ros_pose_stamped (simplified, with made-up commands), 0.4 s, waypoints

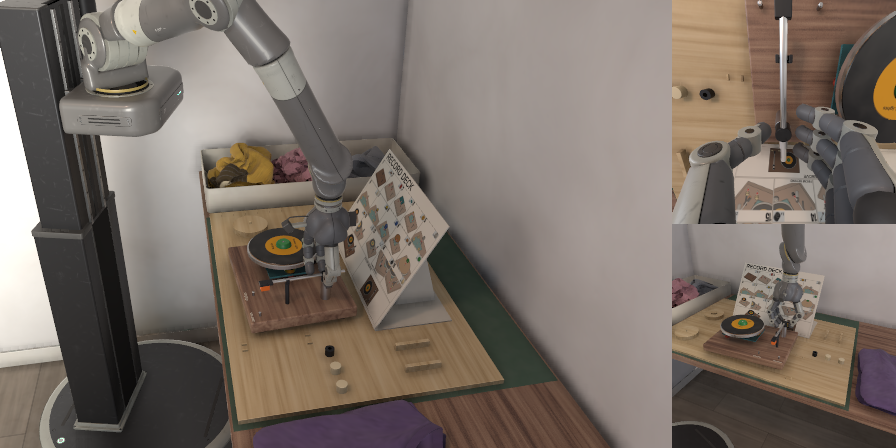R 545 -161 125, -1 3 -100, -31 95 3, 32, tips 0 -29 176, 30 24 178, 0 26 177, -30 25 178. Base. Camera 602 -1379 959, -3 87 -50, 100 5 3
pose: {position: {x: 0.5446, y: -0.1607, z: 0.1252}, orientation: {x: 0.155, y: -0.988, z: -0.017, w: 0.004}}
gripper: {position: 0.0322}
thumb: {thumb_x: 0.0000, thumb_y: -0.0295, thumb_z: 0.1756}
index: {index_x: 0.0303, index_y: 0.0243, index_z: 0.1779}
middle: {middle_x: 0.0000, middle_y: 0.0260, middle_z: 0.1775}
ring: {ring_x: -0.0303, ring_y: 0.0251, ring_z: 0.1782}
base: {forward: 0.0000, left: 0.0000, turn_left: 0.000}

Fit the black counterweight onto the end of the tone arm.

pose: {position: {x: 0.5447, y: -0.1609, z: 0.1322}, orientation: {x: 0.155, y: -0.988, z: -0.017, w: 0.003}}
thumb: {thumb_x: 0.0000, thumb_y: -0.0287, thumb_z: 0.1756}
index: {index_x: 0.0303, index_y: 0.0267, index_z: 0.1779}
middle: {middle_x: 0.0000, middle_y: 0.0262, middle_z: 0.1785}
ring: {ring_x: -0.0303, ring_y: 0.0264, ring_z: 0.1782}
base: {forward: 0.0001, left: 0.0000, turn_left: 0.000}
